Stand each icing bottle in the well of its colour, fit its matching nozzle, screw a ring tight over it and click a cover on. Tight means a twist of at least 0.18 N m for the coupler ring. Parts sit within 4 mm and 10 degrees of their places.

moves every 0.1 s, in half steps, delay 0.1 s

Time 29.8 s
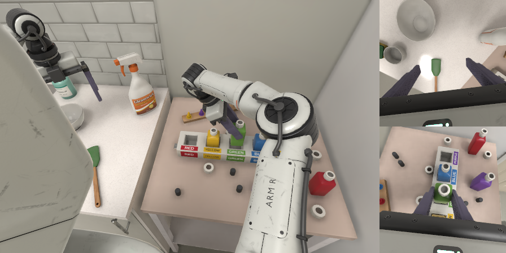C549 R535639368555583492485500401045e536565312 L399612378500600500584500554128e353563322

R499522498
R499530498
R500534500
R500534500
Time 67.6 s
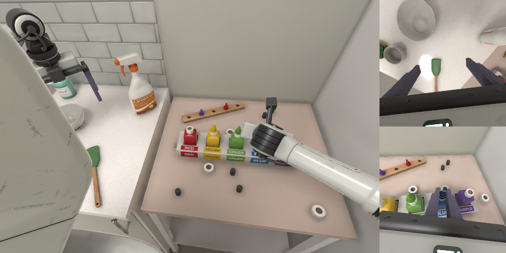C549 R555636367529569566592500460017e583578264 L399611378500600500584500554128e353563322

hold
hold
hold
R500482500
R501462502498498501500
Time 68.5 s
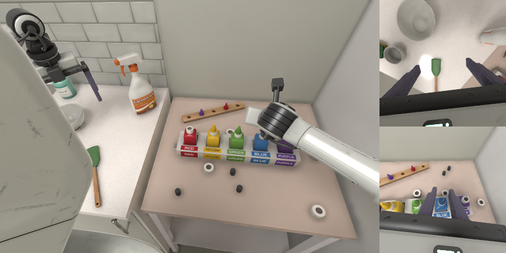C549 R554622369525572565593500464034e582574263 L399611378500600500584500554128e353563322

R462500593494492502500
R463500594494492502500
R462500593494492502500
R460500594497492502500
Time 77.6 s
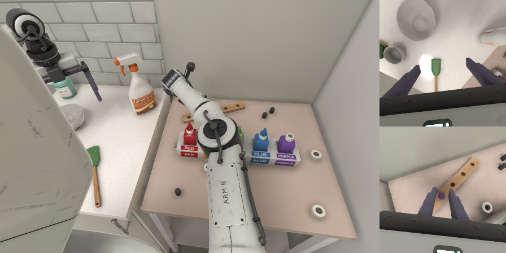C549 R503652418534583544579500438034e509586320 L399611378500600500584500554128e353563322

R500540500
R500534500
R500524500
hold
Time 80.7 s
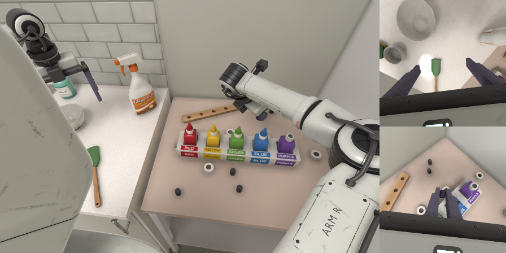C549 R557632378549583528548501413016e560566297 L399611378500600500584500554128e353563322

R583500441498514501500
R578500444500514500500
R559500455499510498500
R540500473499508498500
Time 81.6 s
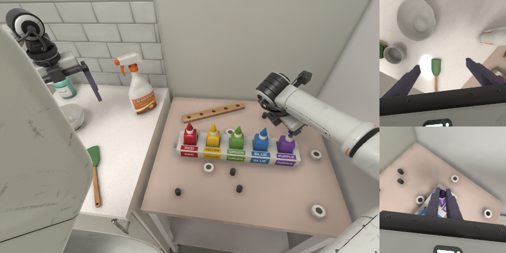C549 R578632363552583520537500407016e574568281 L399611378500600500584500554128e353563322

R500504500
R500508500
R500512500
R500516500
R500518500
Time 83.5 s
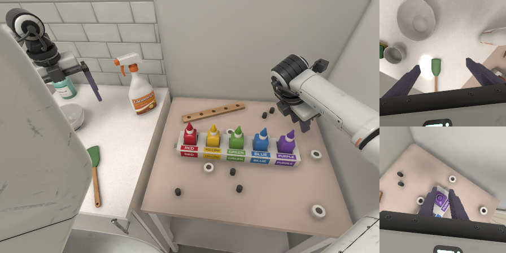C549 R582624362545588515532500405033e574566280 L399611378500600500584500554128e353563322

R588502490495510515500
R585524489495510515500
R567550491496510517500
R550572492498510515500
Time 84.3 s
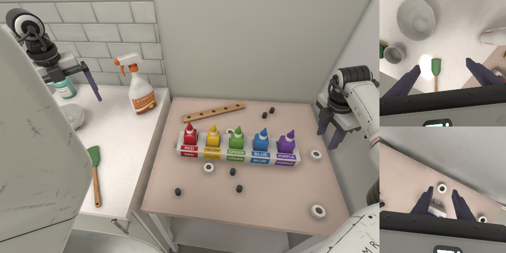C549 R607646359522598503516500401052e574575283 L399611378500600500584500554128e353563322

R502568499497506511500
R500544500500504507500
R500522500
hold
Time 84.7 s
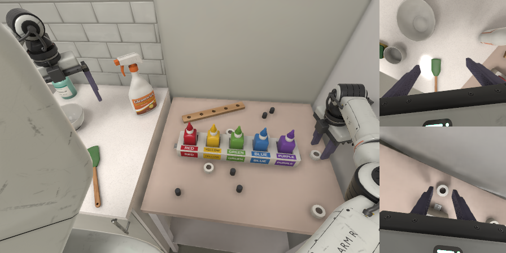C549 R607659358514599502512500401052e571583287 L399611378500600500584500554128e353563322

R500500500500500500500
R500498500
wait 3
R500512500
R500526500
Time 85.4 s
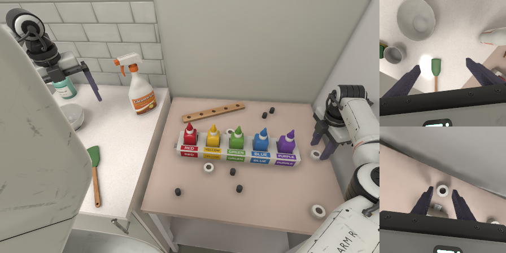C549 R607659358514599502512500401052e571583288 L399611378500600500584500554128e353563322

R500534500
R500532500
R500520500
hold
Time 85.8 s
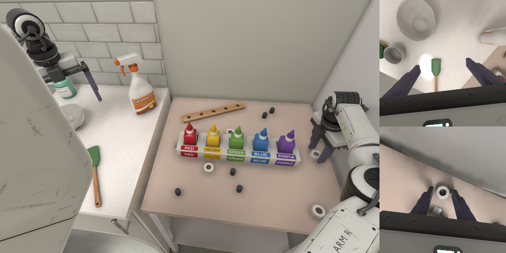C549 R607666358514599502512500401052e571586288 L399611378500600500584500554128e353563322

hold
R500498500500500500470
hold
hold
hold
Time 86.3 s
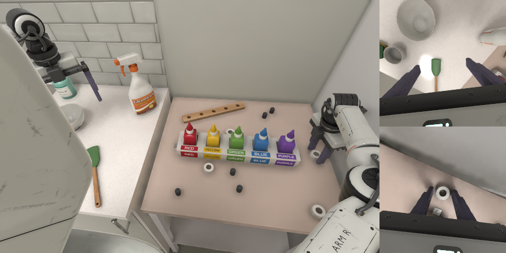C549 R607666358514599502512500401045e571586288 L399611378500600500584500554128e353563322

hold
hold
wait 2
R500484500500498500500
R500462500500494500500
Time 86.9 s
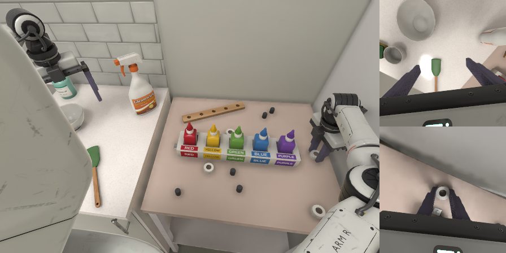C549 R607666358514599501512500401036e571586288 L399611378500600500584500554128e353563322

R500434500500486500500
R500412500500480500500
R500402500500476500500
R496400500498476501500e497454492
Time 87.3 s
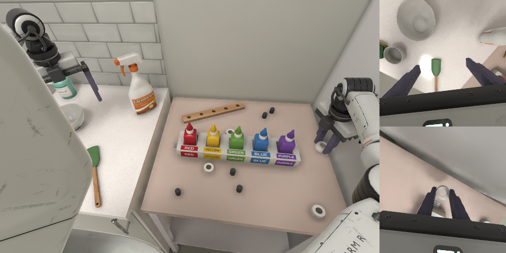C549 R607650358514599504524501403036e573580286 L399611378500600500584500554128e353563322

R484404501498476501500
R464414504500476500500
R439440508500476500500
R415466511498476501500
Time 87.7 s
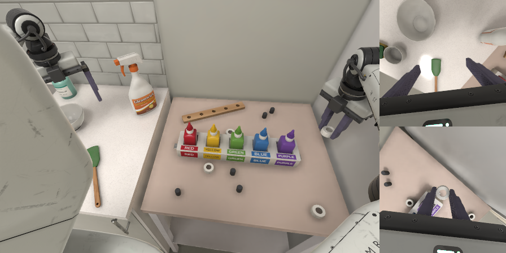C549 R602630359513599507542501409036e573571283 L399611378500600500584500554128e353563322

R404488513498476501500
R406498512500478500500
R427500508500484500500
R453500504499488503500
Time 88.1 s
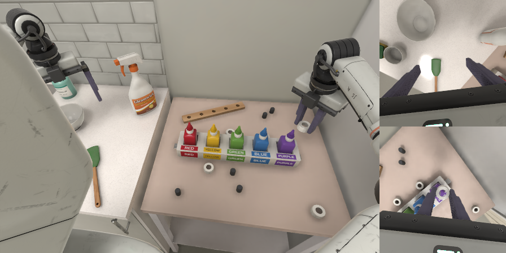C549 R582627362513599508557500418036e573569282 L399611378500600500584500554128e353563322

R476502503499494503500
hold
R500500500
hold
hold
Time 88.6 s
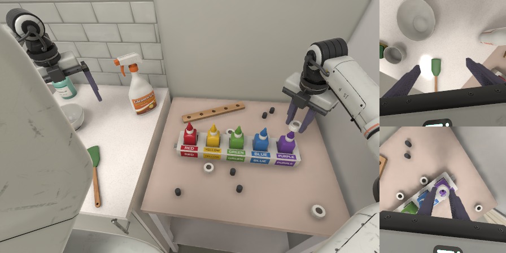C549 R577627362511599508560500420036e573569282 L399611378500600500584500554128e353563322

hold
R500504500
R500510500
R500518500
R500524500
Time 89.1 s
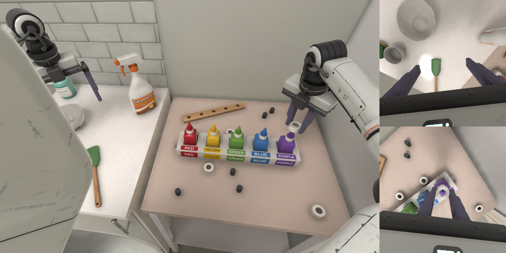C549 R577629362511599508560500420036e573569282 L399611378500600500584500554128e353563322

R500526500
R500526500e502502499
R500526500
R498524501
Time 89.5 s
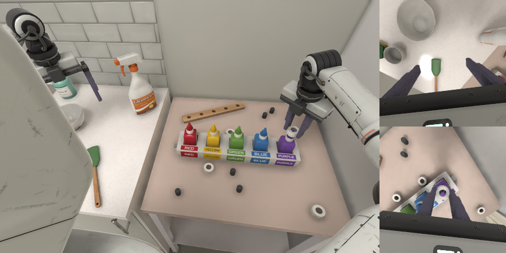C549 R577634362511599508560500420036e574571282 L399611378500600500584500554128e353563322

R500524500
R500520500500500500517
R500514500
hold
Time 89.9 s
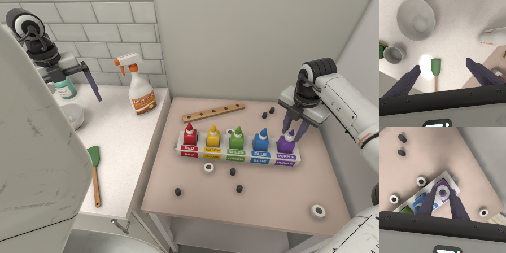C549 R577639362511599508560500420036e574572282 L399611378500600500584500554128e353563322

hold
hold
R500498500
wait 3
R500500500499500503500
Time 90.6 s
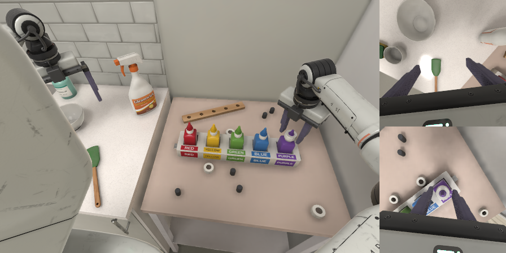C549 R577639362511599508560500420053e574573282 L399611378500600500584500554128e353563322

R500500500497500507500
R499502498492500510500
R497504499490500514500
R497504499491500513500
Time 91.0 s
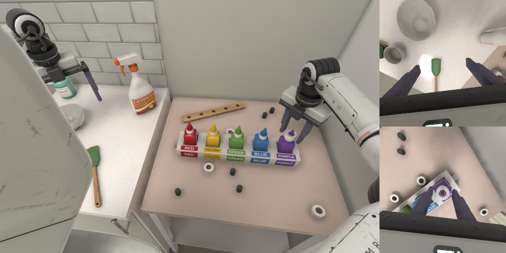C549 R577639362507600505560500420053e573573284 L399611378500600500584500554128e353563322

R499502498493494507500
R502500499497464502500
R500500500498432501500
R500500500500420500500
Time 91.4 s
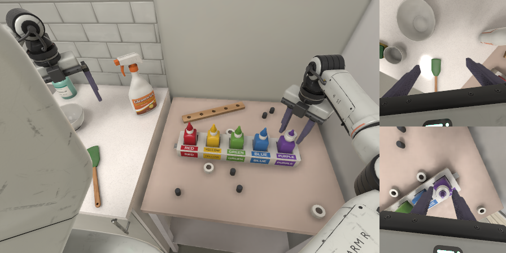C549 R577640362500600500569500427053e571574287 L399611378500600500584500554128e353563322

R500500500500422500500
R500500500500452500500
R501500502500484500500
hold
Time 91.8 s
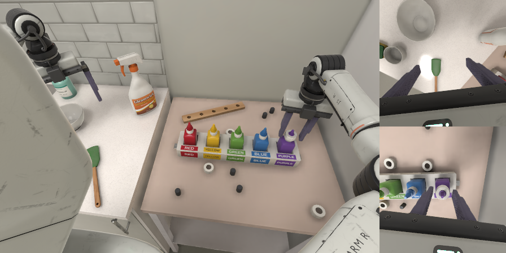C549 R577640362500600500595500470053e571575287 L399611378500600500584500554128e353563322

R500500500500500500470
hold
hold
hold
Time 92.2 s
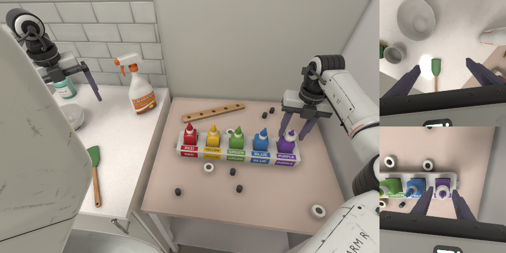C549 R577640362500600500596500472050e571575287 L399611378500600500584500554128e353563322

hold
hold
R500500500500508500500
R500500500500546500500
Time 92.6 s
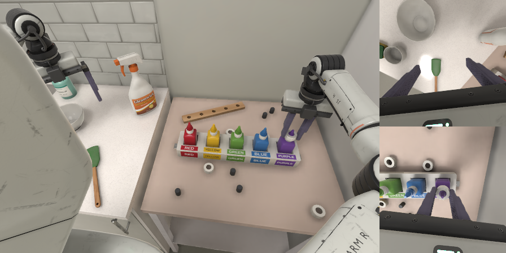C549 R577640362500600500596500471037e571575287 L399611378500600500584500554128e353563322

R500500500500586500500
R500500500500604500500e499492498
R500500500500608500500
R500500500500608500500
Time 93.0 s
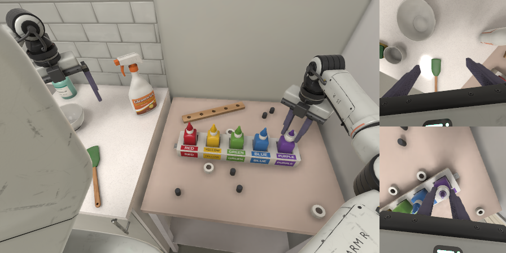C549 R577640362500600500559500419037e571574287 L399612378500600500584500554128e353563322

R500500500500608500500
R500500500500608500500
R500500500500610500500
R500500500500610500500e498492501
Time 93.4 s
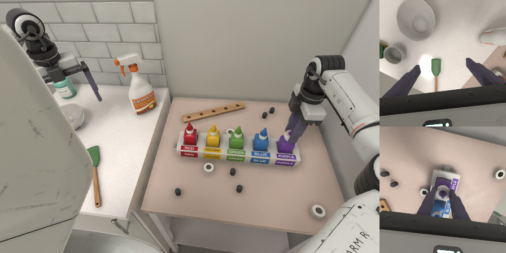C549 R577640362500600500481500402037e571574287 L399611378500600500584500554128e353563322

R500500500500608500500
R500500500500608500500
R500500500500608500500
R500500500500608500500
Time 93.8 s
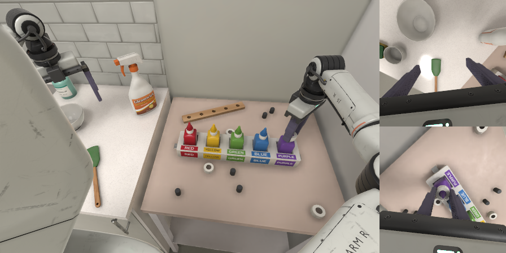C549 R577640362500600500414500448037e571572287 L399611378500600500584500554128e353563322

R500500500500608500500
R500500500500608500500e498490504
R500500500500608500500
R500500500500608500500
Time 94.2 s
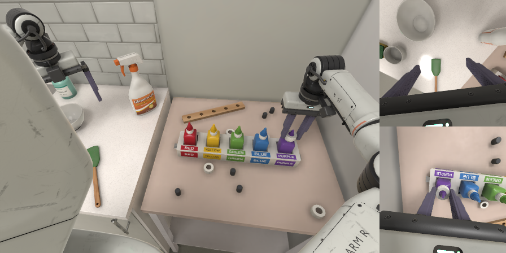C549 R577640362500600500404500528037e570572287 L399611378500600500584500554128e353563322

R500500500500608500500
R500500500500608500500
R500500500500608500500
R500500500500610500500
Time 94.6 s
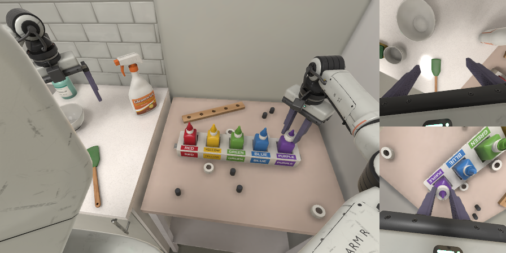C549 R577640362500600500455500589037e570571287 L399612378500600500584500554128e353563322

R500500500500610500500e497490502
R500500500500608500500
R500500500500608500500
R500500500500608500500
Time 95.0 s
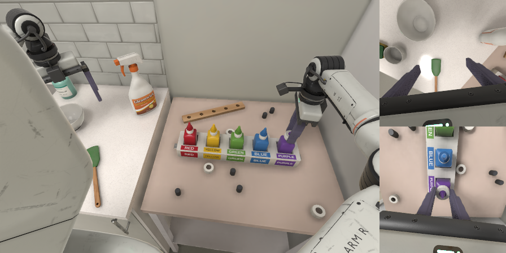C549 R577641362500600500536500593037e570570287 L399612378500600500584500554128e353563322

R500500500500608500500
R500500500500608500500
R500500500500600500511
R500500500500562500500
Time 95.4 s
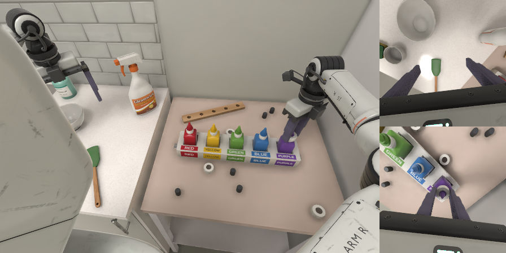C549 R577641362500600500593500538037e570569287 L399611378500600500584500554128e353563322

R500500500500522500500
hold
hold
hold
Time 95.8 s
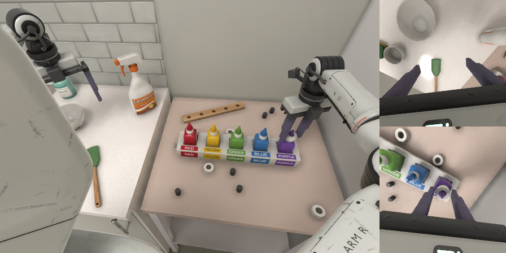C549 R577641362500600500598500520048e570569287 L399611378500600500584500554128e353563322

R500500500500492500500
R500500500500454500500
R500500500500414500500e500500500
R500500500500396500500
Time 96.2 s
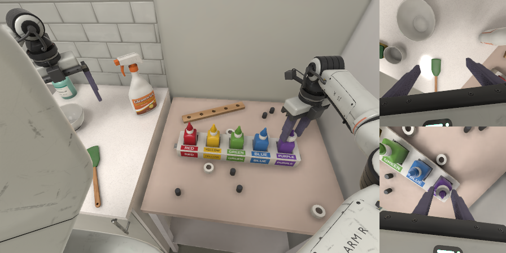C549 R577641362500600500590500543048e570569287 L399611378500600500584500554128e353563322

R500500500500392500500
R500500500500392500500
R500500500500392500500
R500500500500392500500
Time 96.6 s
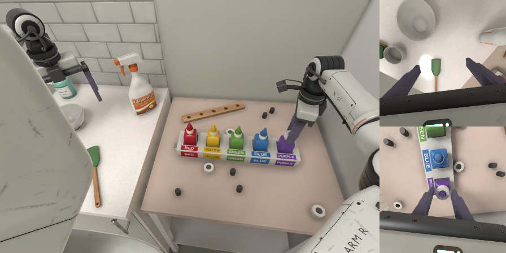C549 R577641362500600500530500595048e570570287 L399611378500600500584500554128e353563322

R501500502500392500500e499500498
R503500501500392500500
R500500500500392500500
R500500500500392500500
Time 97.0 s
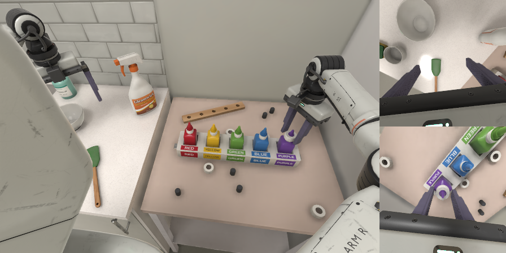C549 R577641362500600500450500587048e570571288 L399611378500600500584500554128e353563322

R500500500500392500500
R500500500500392500500
R500500500500392500500
R500500500500392500500e501498497
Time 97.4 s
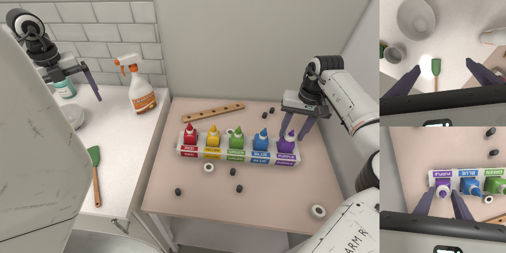C549 R577641362500600500402500522048e570572288 L399611378500600500584500554128e353563322

R500500500501392502500
R500500500501392502500
R502502499500392500500
R500500500500392500500
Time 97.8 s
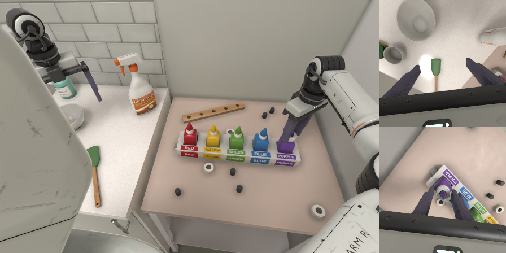C549 R577641362500600500418500443048e571573287 L399611378500600500584500554128e353563322

R500500500500392500500
R500500500500392500500
R500500500500390500500e498498501
R500500500500392500500
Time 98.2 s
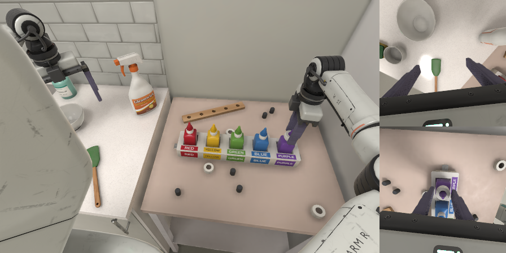C549 R577641362500600500486500401048e571574287 L399612378500600500584500554128e353563322

R498500501500392500500
R500500500500392500500
R500500500500392500500
R500500500500392500500
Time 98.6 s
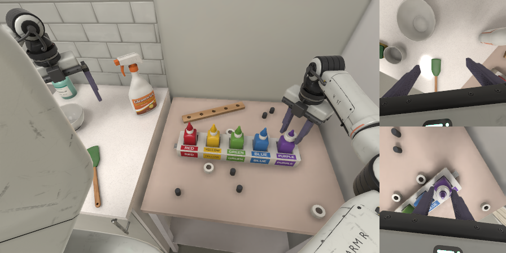C549 R577641362500600500564500423048e571574287 L399611378500600500584500554128e353563322

R500500500500400500500
R500500500500438500500
R500500500499478498500
hold
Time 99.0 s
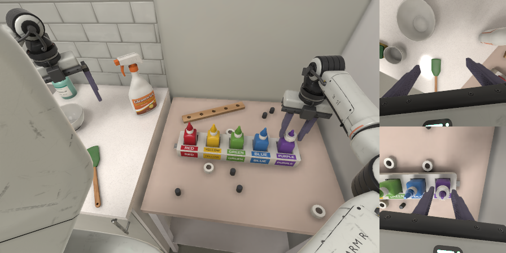C549 R577641362500600500596500471048e571575287 L399611378500600500584500554128e353563322

R500500500500500500475
hold
hold
hold
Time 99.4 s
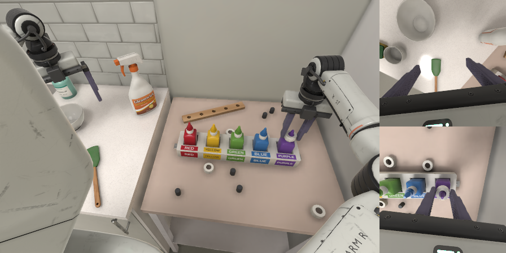C549 R577641362500600500596500472037e571575287 L399611378500600500584500554128e353563322

hold
hold
R500500500500546500500e499490498
R500500500500592500500
R500500500500608500500
